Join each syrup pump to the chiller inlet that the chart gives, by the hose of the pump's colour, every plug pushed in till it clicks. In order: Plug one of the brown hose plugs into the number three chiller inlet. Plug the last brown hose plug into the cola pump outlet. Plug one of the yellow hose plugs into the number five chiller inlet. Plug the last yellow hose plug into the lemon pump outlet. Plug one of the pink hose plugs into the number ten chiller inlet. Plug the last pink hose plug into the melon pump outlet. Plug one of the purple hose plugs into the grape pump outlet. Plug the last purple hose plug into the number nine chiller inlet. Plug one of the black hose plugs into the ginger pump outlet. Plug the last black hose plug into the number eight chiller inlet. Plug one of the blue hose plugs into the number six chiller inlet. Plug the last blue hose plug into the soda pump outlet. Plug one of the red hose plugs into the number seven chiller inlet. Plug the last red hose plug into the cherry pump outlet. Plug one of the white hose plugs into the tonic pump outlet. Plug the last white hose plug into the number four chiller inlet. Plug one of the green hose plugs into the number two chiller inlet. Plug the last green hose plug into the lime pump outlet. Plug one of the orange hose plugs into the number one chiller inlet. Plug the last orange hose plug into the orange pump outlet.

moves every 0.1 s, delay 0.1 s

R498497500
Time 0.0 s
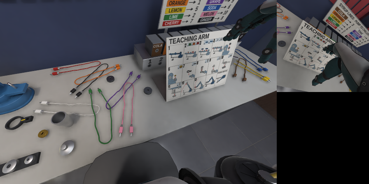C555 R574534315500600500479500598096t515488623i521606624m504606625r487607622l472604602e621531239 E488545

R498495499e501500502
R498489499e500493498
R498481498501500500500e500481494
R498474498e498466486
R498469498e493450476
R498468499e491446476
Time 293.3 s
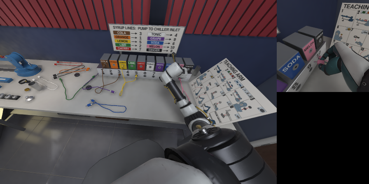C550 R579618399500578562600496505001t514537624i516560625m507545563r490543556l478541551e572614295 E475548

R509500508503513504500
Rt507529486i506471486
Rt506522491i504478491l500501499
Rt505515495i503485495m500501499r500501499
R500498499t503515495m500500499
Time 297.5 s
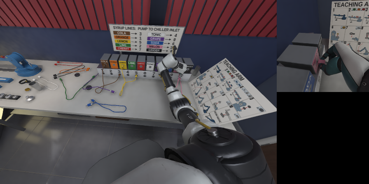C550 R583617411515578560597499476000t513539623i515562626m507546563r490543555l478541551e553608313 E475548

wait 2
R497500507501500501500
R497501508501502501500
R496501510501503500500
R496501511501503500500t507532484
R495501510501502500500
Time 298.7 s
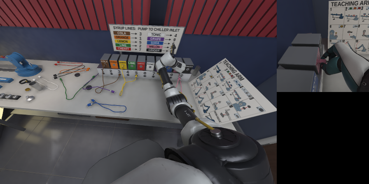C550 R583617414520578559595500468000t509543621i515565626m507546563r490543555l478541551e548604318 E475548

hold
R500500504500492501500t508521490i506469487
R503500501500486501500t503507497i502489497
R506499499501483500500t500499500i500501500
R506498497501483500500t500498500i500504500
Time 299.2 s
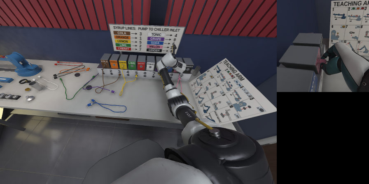C550 R583617413515578560597500475000t509541622i515565626m507546563r490543555l478541551e552606315 E475548

R504498496500489500500t500497500i500506500
R502497496500495500500t504489501i500506500m500498504r500498504l501499504
R500492494t506487501i500501499m500499506r500499503l501499503
R499485490t506488501m500500506r500498506l501498506
R498476485t503496501i500498500m500500506r500499504l500500503
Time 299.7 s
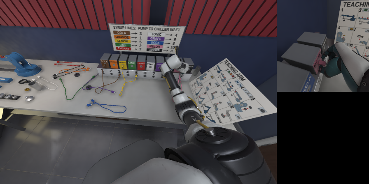C550 R584616411506578562600500490014t512529623i515571626m507544567r490541558l478540554e561609308 E475548

R495472482499499499500t501501501m500499505l500500503
R483474483491494494500r500500502
R468479487483489489500i500499500m500500502r500500502l500500502
R451486494479484487500r500500502
R442492498478482488500r500500502l501500501
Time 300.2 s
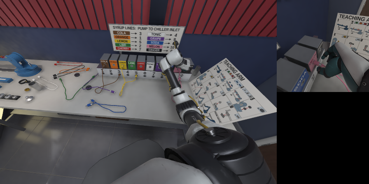C550 R580606404507582557600495496016t515525624i515569626m507543573r490540563l478540558e559608309 E475548

R443495499480482490500r500500502
R454496498484484492500l501499501
R473497497491490495500
hold
R499498498
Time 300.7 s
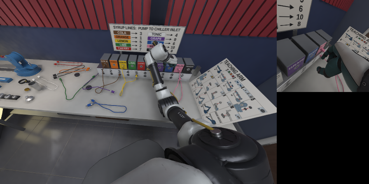C550 R555604402510595529594481529016t515525624i515569626m507543574r490540566l479539560e538607314 E475548

hold
R499498499
R499498499500500500500
B500501501
B499505509
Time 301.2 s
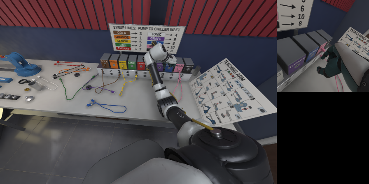C550 R555604402510595529594481529016t515525624i515569626m507543574r490540566l479539560e537607314 E475548

B497514525
B495524543
B493533557
B492537566
B491540571
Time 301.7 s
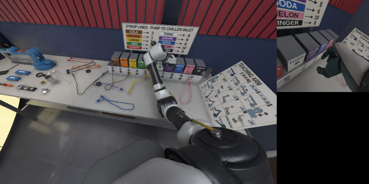C550 R554604402510595529594481529016t515526624i515569626m507544574r490540566l479539560e535608313 E475548

B491538568
B492534559
B494526546
B496516530
hold
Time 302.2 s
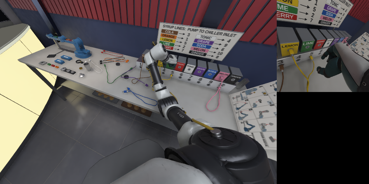C550 R556604402511595529594480529016t515526624i515569626m507544574r490540566l479539560e539607315 E475548

hold
hold
R499498499
hold
hold
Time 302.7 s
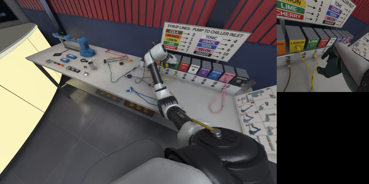C550 R555605402510595529594481529016t515526624i515569626m507544574r490540566l479539560e537607314 E475548

hold
hold
hold
hold
R486499498494495497500
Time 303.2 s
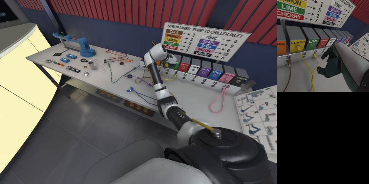C550 R555604402510595529594481529016t515526624i515569626m507544574r490540566l479539560e537607314 E475548

R471502497487489495500
R456510497480483492500
R451520496476479490500
R453536494475478490500
R461548492476479491500
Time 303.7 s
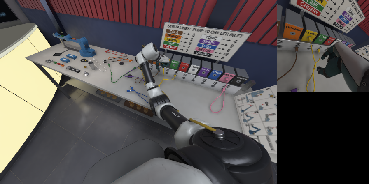C550 R541609401516598508583482553016t515526624i515569626m507544574r490540566l479539560e525605315 E475548

R468557490478479492500
R472556491480479493500
R480546493485483494500
R489531495491488496500
R496516497496494498500
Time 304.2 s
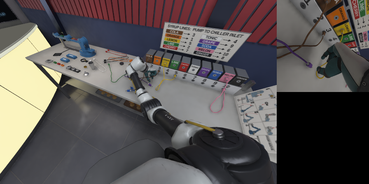C550 R525634396532593480558498582016t515526624i515569626m507544574r490540566l479539560e515608310 E475548

hold
hold
hold
R499498498500500500500
R499501498500499501500
R500507497501496502500
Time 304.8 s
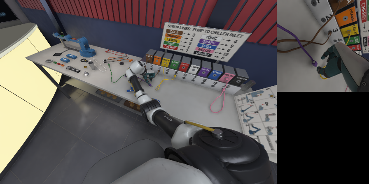C550 R524639396535591478553500585016t515526624i515569626m507544574r490540566l479539560e515609309 E475548

R501511496501496502500
R501514497
R499511498
R499509499
R499505499
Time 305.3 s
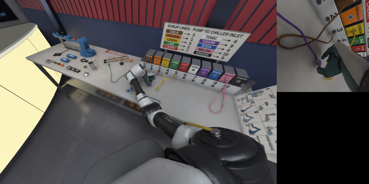C550 R525645395534592480550500587016t515526624i515569626m507544574r490540566l479539560e516612307 E475548

hold
hold
hold
Rt500505500i500494500
hold
Rt500505500i501494500
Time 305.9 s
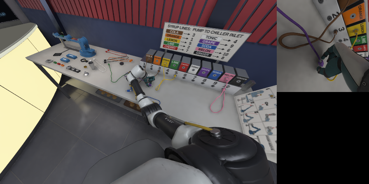C550 R525647395534592480550501587014t515527625i515567626m507544574r490540566l479539560e516612306 E475548

Rt500504500i501494500
Rt500504500i501494500
Rt499505500i500494500
Rt500506498i501493498
Rt502519493i503481492m500500498r500500497l500500498
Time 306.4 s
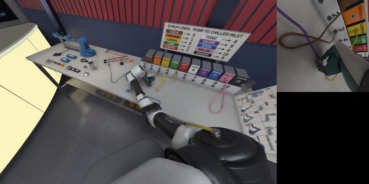C550 R525647395534592480550500587005t515532625i516560626m507544574r490540566l479539560e516612306 E475548

Rt504531486i506470484m500500497l500500497
Rt505534484i507468482m500500497r500500497l501500497
Rt505534483i507467482m500500497r500500497l501501497
Rm500500497r500500497
Rt505534484m500500497r500500497l500500498
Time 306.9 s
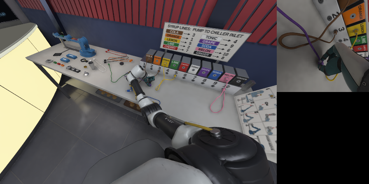C550 R525647395534592480550500587002t515534624i516557625m507544570r490540562l479539556e516612306 E475548

Rm500500497r500500497l500500498
hold
Rm500500497r500501498l500501498
R499491498
R499480498500499500500m500500497r499501498l500501498
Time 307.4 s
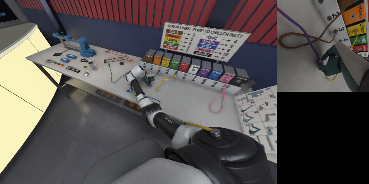C550 R525646395534592480550501587002t515534624i516558625m507544566r491541558l479540553e516612306 E475548

R497466500498497500500
R495454502494494499500
R491446504492492500500m500501499r500502499l500501499
R488444506492490501500
R485445506493488502500
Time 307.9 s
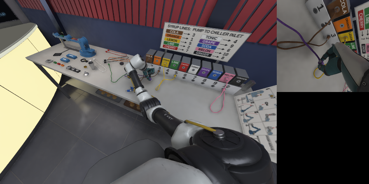C550 R522627397535590476542507591002t515534624i516558625m507545563r490542556l478542551e514607311 E475548

R484445506494486503500
R483445505496485503500
R483445506498484503500
R483446506499483503500
R483446507501483504500
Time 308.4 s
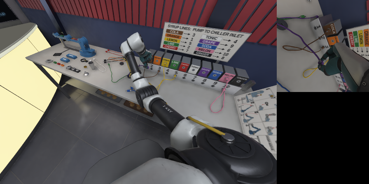C550 R514601400537590479517516597002t515534624i516558625m507545563r490543556l478542551e509592319 E475548

R482447508503483504500
R481448509505482504500
R481447510507482503500
R481448511509482503500
R481448511510482502500
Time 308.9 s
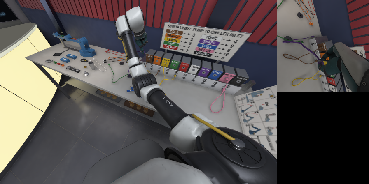C550 R505575406536593497486509599002t515534624i516558625m507545563r490543556l478542551e505577324 E475548

R482449510511482502500
R482448510512482502500
R482449510513482502500
R482449509513483501500
R482449508514483500500
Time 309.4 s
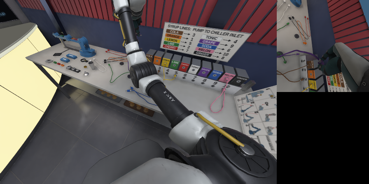C550 R496550414530592526456490589002t515534624i516558625m507545563r490543556l478542551e503564327 E475548

R482448508515483500500
R483448508516483500500
R485449508517484500500
R486448509519484500500
R487449509520485499500
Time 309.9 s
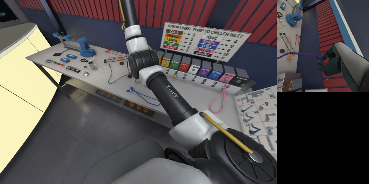C550 R487524420519581556433469567002t515534624i516558625m507545563r490543556l478542551e503552327 E475548

R488449509521485498500
R488449508521486499500
R489448508522487500500
R490448507523489500500
R491449507525490501500
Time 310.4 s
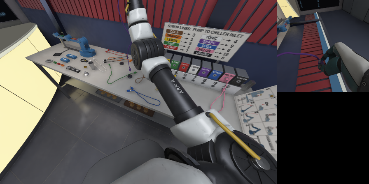C550 R482501426505558581420454538002t515534624i516558625m507545563r490543556l478542551e505542328 E475548

R492449505525492502500
R492448504526493504500
R492447502527495506500
R493448501527498508500
R495455500524500509500
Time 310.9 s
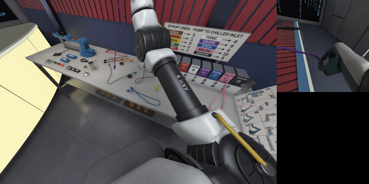C550 R477471430491513599420440501002t515534624i516558625m507545563r490543556l478542551e508534327 E475548

R497466498517501508500
R498480497511501505500
R499490497
hold
hold
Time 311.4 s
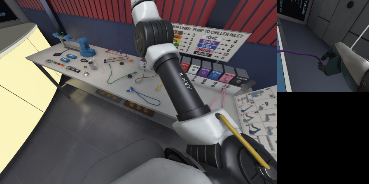C550 R476459431492491599426434488002t515534624i516557625m507545563r490543556l478542551e508529326 E475548

R499498497
hold
hold
R498498496
R498498495
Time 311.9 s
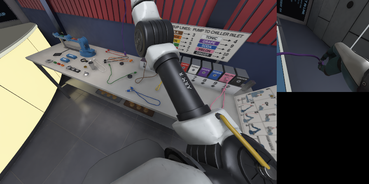C550 R476459431492491599426434488002t515534624i516557625m507545563r490543556l478542551e508529326 E475548

R498498495
hold
hold
hold
hold
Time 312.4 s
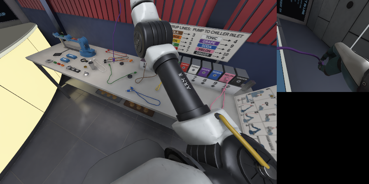C550 R476459430492490599426434488002t515534624i516558625m507545563r490543556l478542551e508530326 E475548

R504500488501494504500
R508501477501487507500
R514505466502483508500
R516506458504481507500t507534484
R517510453505480504500
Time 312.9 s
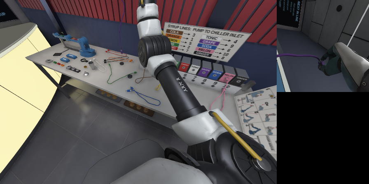C550 R479460421477487596435428475002t514534624i516557625m507545563r490543556l478542551e511540330 E475548

R518511447506480500500
R518513444506481497500
R517515443506483494500
R515514447506485493500
R512513452505488492500
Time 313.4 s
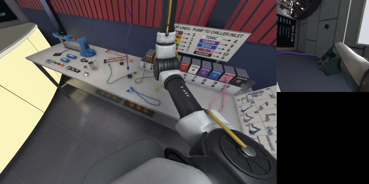C550 R487467395449480584444434450002t515534624i516557625m507545563r490543556l478542551e527561334 E475548

R508509466503491493500
R503504482
hold
hold
hold
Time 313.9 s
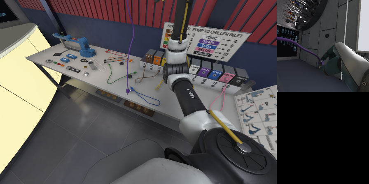C550 R489471384440481577445439442002t516534624i516557625m507545563r490543556l478542551e538566334 E475548

hold
R500498497
hold
hold
B501497494
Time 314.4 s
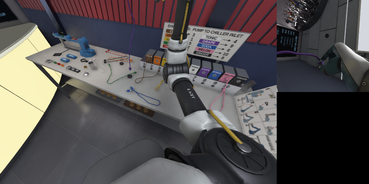C550 R489471384440481577445439442002t516534624i516557625m507545563r490543556l478542551e539566334 E475548

B502489480
B503478462
B503468447
B504462436
B504459431
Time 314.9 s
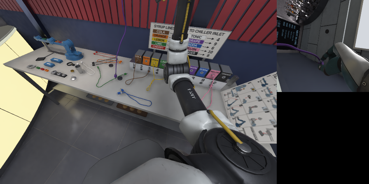C550 R490471384440481577445439442002t516534624i516557625m507545563r490543556l478542551e537566334 E475548

B504459431
B504463437
B503470448
B502481465
B501491483
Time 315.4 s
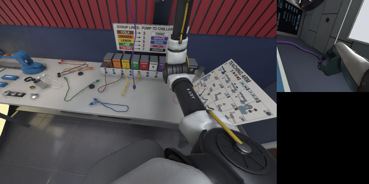C550 R489471384439481577446439442002t516534624i516557625m507545563r490543556l478542551e535566333 E475548

hold
hold
hold
hold
hold
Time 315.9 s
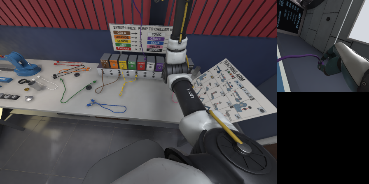C550 R489471384439481577445440442002t516534624i516557625m507545563r490543556l478542551e539566334 E475548

hold
hold
Rt504534484
hold
hold
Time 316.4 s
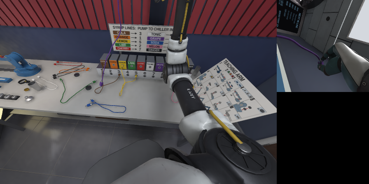C550 R489471384439481577445439442002t516534624i516557625m507545563r490543556l478542551e539566334 E475548

hold
hold
hold
hold
hold
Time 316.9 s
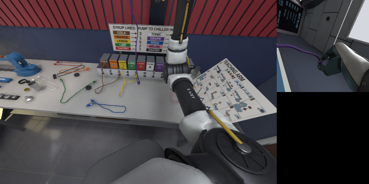C550 R489471384440481577445439442002t516534624i516557625m507545563r490543556l478542551e539566334 E475548

hold
hold
hold
hold
hold
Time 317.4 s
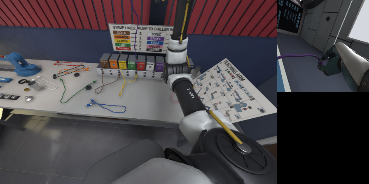C550 R489471384439481577445439442002t516534624i516557625m507545563r490543556l478542551e539566334 E475548

hold
hold
hold
hold
hold
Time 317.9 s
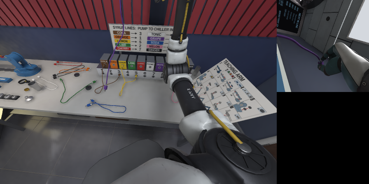C550 R489471384439481577445439442002t516534624i516557625m507545563r490543556l478542551e539566334 E475548

hold
hold
hold
hold
hold
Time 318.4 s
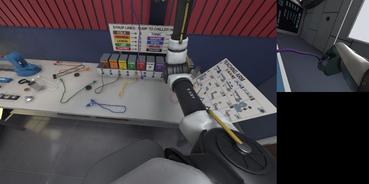C550 R489471384439481577445439442002t516534624i516557625m507545563r490543556l478542551e539566334 E475548

hold
hold
hold
hold
hold
